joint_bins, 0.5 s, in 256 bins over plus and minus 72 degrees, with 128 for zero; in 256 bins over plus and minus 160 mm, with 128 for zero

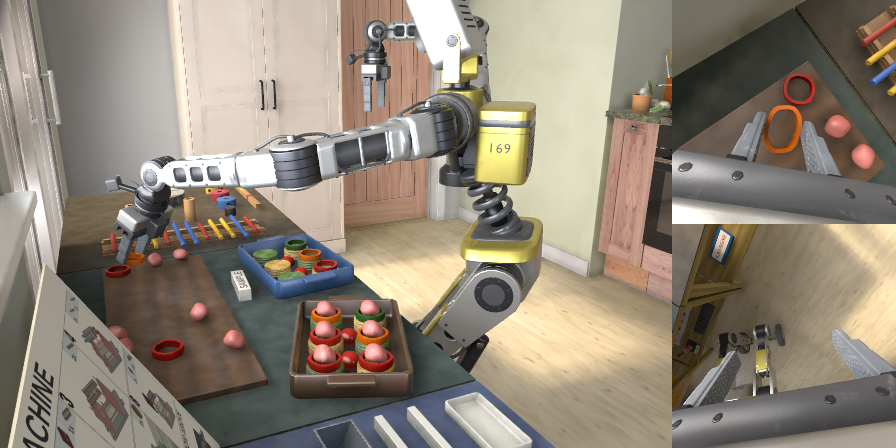R joints -10 128 28 110 -50 90 -147, 349 -308 311, 0 0 -100, 0 -100 0, 110. L joints 79 53 -85 55 -93 54 -2, 631 460 78, 50 -2 -87, -5 -100 -1, 43. Torso joints 351. Base. Camera -219 1364 502, 37 -88 -30, -92 -38 -2

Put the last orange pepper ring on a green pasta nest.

128 128 128 128 128 128 128 255 133 151 117 191 102 130 182 98 128 128 128 128
